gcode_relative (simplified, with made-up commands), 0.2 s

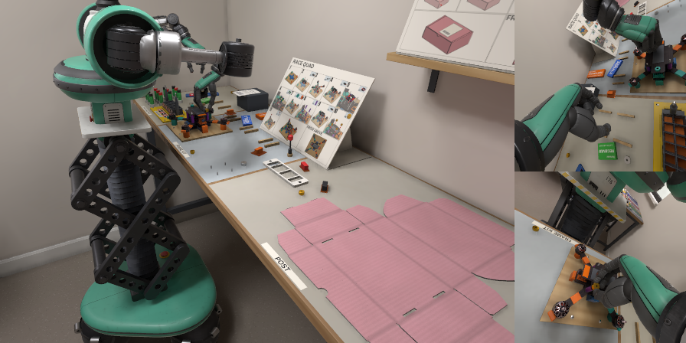R 326 92 94, 1 0 -100, -98 19 -1, 7, tips 14 36 124, 23 59 125, 6 56 124, -10 40 63, -21 40 57. L 383 355 184, 0 0 -100, -63 77 0, 21, tips 15 -22 125, 15 -72 125, 6 -43 74, -10 -40 66, -22 -39 60. Base. Camera -97 -1147 494, 41 78 -47, 89 -46 -1

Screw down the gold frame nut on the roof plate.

T1 G91 G1 X1.3 Y-0.1 Z-0.2 A0.3 B-0.3 C-23.2 S0.0
T1 M100 (thumb) 0.5 0.9 -1.1
T1 M100 (index) -0.5 -2.4 -1.1
T1 M100 (middle) 0.0 -0.2 -0.9
T1 M100 (ring) 0.0 -0.1 -1.0
T1 M100 (little) 0.8 1.1 -1.5
T2 G91 G1 X0.0 Y0.0 Z0.0 A0.0 B0.0 C0.0 S21.4
